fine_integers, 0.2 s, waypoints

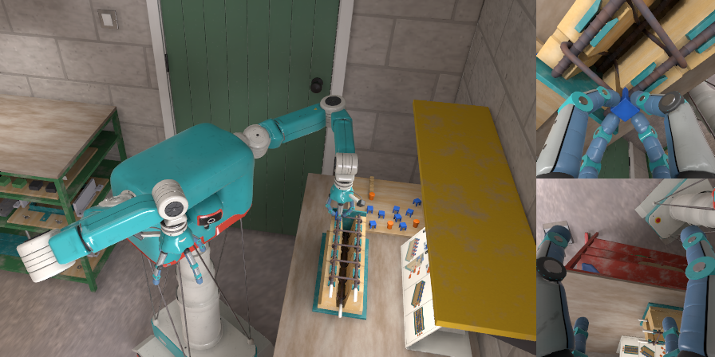R 322 -267 369, 0 1 -100, 0 100 1, 126, tips 0 -73 123, 72 0 123, 0 72 123, -72 0 123. L 369 364 152, 0 0 -100, 57 -82 1, 21, tips 0 16 123, 17 0 123, 0 -18 123, -17 0 124. Base. Camera 1027 -716 1287, -53 58 -62, 73 69 1
32183,-26675,36875,13,-31374,-155,12610,0,-7256,12321,7239,0,12327,0,7240,12327,-7240,0,12327,36903,36444,15216,29935,9347,20,2091,0,1608,12344,1663,0,12302,0,-1823,12312,-1746,0,12377,0,0,0

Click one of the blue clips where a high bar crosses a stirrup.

32213,-26650,36865,13,-31369,-152,12610,0,-7253,12323,7235,0,12329,0,7235,12329,-7235,0,12329,37006,36542,16552,29940,9344,6,2990,0,2212,12344,2226,0,12309,0,-2375,12313,-2297,0,12377,-2,2,-6
